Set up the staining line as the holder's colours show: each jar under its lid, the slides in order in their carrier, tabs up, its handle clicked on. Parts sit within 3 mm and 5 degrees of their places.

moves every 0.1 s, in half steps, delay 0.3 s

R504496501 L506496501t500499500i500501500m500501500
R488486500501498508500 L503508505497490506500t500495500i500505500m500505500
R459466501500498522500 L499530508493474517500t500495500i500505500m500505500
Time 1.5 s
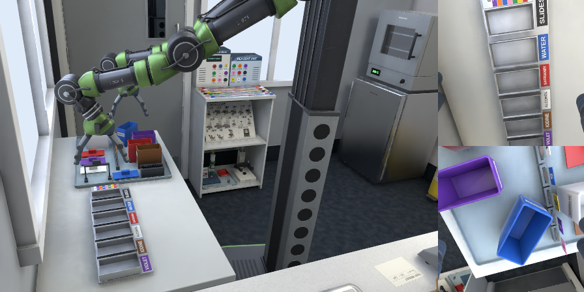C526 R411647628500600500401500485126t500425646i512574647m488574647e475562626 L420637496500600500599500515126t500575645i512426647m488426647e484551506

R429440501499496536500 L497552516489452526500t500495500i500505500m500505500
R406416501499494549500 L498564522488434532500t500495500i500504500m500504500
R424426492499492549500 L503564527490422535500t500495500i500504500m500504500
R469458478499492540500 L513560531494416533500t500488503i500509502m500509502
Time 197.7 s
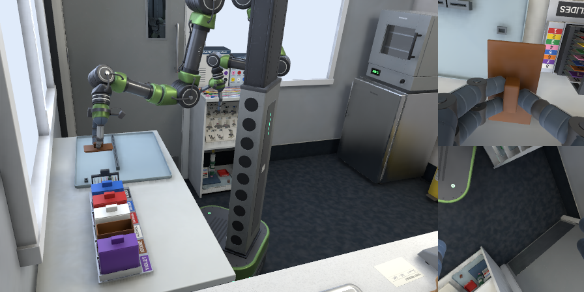C526 R497657716461592497408461507126t500425646i512574647m488574647e587597702 L405644536485599501535506407009t500514644i512487646m488487646e475611600

L569498343
L570498345497498499500
L570498345
L568498346
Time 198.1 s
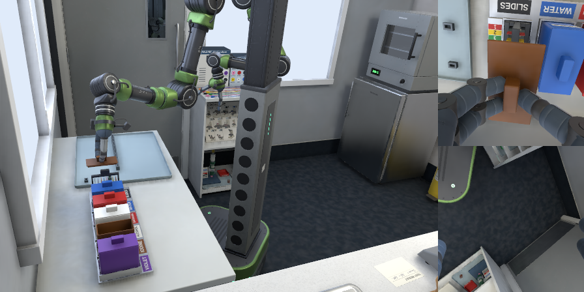C526 R497657716461592497408461507126t500425646i512574647m488574647e587597702 L417644508485599501536506407009t500514644i512487646m488487646e472608587

L568496346498498501500
L568498346
L568500346
L560520369
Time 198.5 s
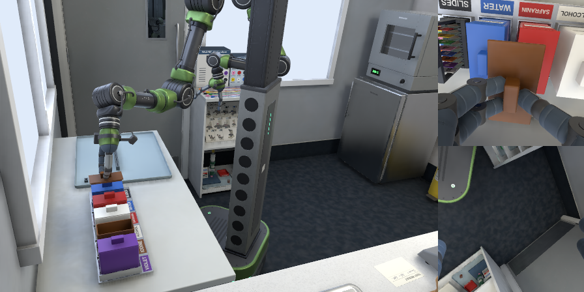C526 R497657716461592497408461507126t500425646i512574647m488574647e587597702 L426644485485599500536506407009t500514644i512487646m488487646e470604575

L541550408
L523560450
L510544481
hold
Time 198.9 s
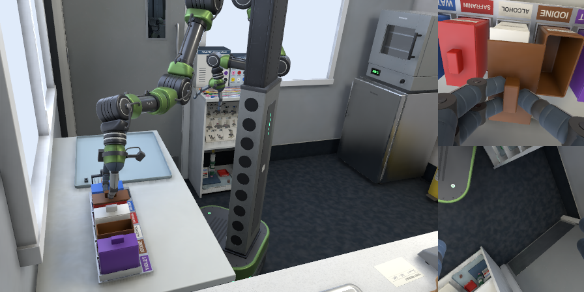C526 R497657716461592497408461506126t500425646i512574647m488574647e587597701 L437645460485599500537506407009t500514644i512487646m488487646e470594557

Lt500492497i500509497
L499500503
hold
L501500497
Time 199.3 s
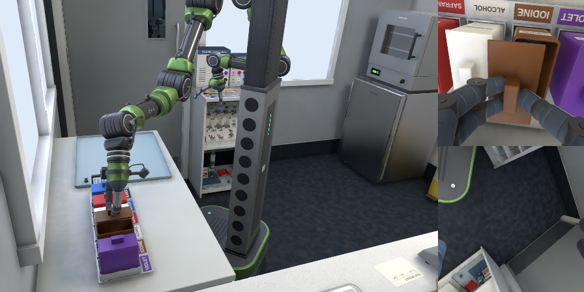C526 R497657716461592497408461506126t500425646i512574647m488574647e587597701 L440653454485599500537506407009t500514644i512487646m488487646e470590552

L505508485502500499500
L510516472502502499500
L510518472503502501500
L509516479503502501500
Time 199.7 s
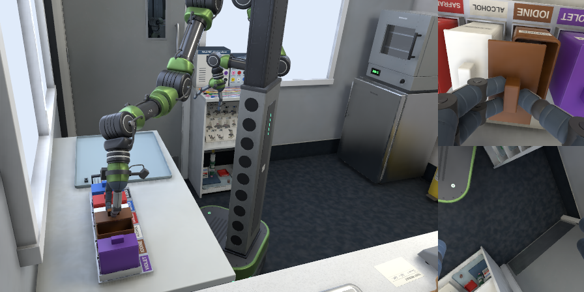C526 R497657716461592498408461507126t500425646i512574647m488574647e587597701 L440654453485599500537505407009t500514644i512488646m488488646e470589552

L506514489
L503514497
L502512499
L501512502
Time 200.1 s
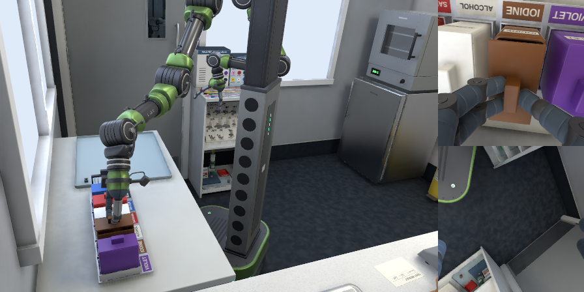C526 R497657716461592498408461506126t500425646i512574647m488574647e587597701 L441657449485599502536507407009t500514644i512488646m488488646e469584546

L501508502
hold
hold
hold
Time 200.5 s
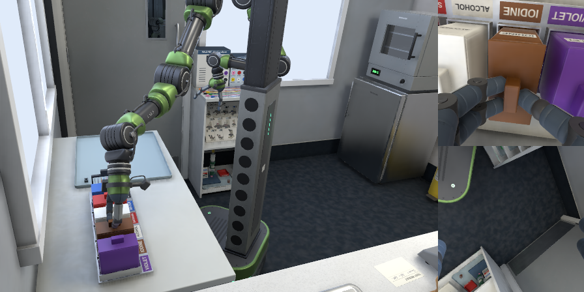C526 R497657716461592498408461507126t500425646i512574647m488574647e587597701 L442659449485599502536507407009t500514644i512488646m488488646e469582544

Lt500494498i500506498m500506498
Lt500498499i500502499m500502499
L499498503t500501500i500499500m500499500
L499494503t500502500i500498500m500498500
L499470503t500503500i500497500m500497500
L501440504t500501500i500500499m500500499
L511404506t500505500i500494500m500494500
L525386514t500513500i500486500m500486500
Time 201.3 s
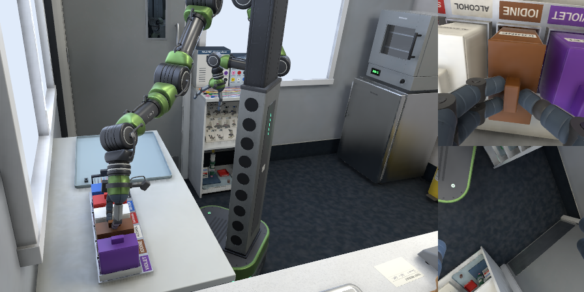C526 R497657716461592498408461507126t500425646i512574647m488574647e587597701 L442659449485599502536507407012t500515645i512486646m488486647e469582544

L555394523t500522501i500478501m500478501
L581422535t500522501i500477500m500477500
L595464540i500484500
L588496538
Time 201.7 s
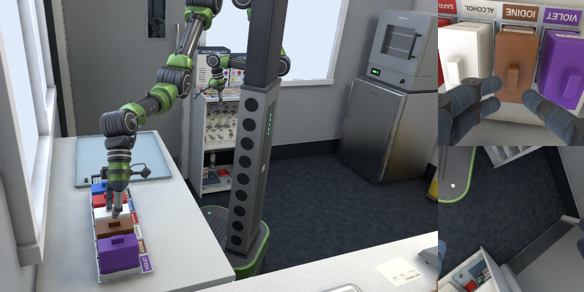C526 R497657716461592498408461506126t500425646i512574647m488574647e587597701 L443647449485599501536507407024t500522645i512480646m488480646e471586547

L562510527t500503500
hold
hold
hold
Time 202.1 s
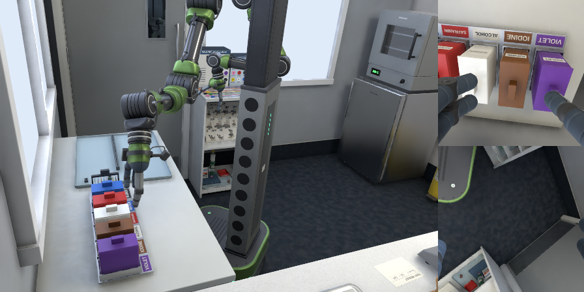C526 R497657716461592498408461507126t500425646i512574647m488574647e587597701 L456638454485599501536507407067t500543646i512458647m488458646e477593554

hold
hold
hold
hold
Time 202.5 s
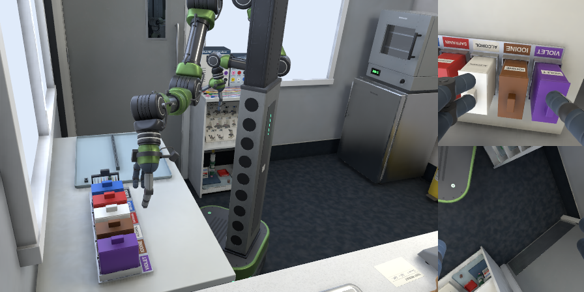C526 R497657716461592498408461507126t500425646i512574647m488574647e587597701 L460639456485599502536507407069t500544646i512457647m488457646e479594555

hold
hold
hold
hold
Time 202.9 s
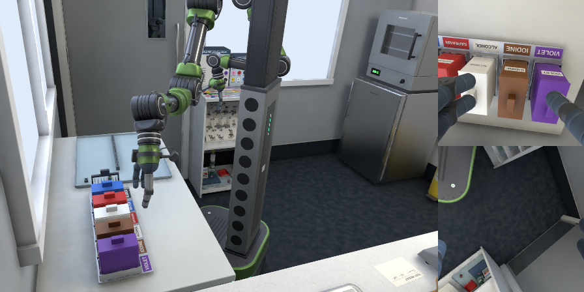C526 R497657716461592498408461506126t500425646i512574647m488574647e587597701 L460639456485599502536507407069t500544646i512457647m488457646e479594555

hold
hold
hold
hold
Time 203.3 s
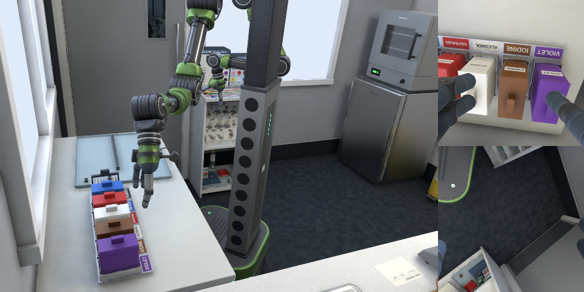C526 R497657716461592498408461506126t500425646i512574647m488574647e587597701 L460640456485599502536507407069t500544646i512457647m488457646e479594555

done
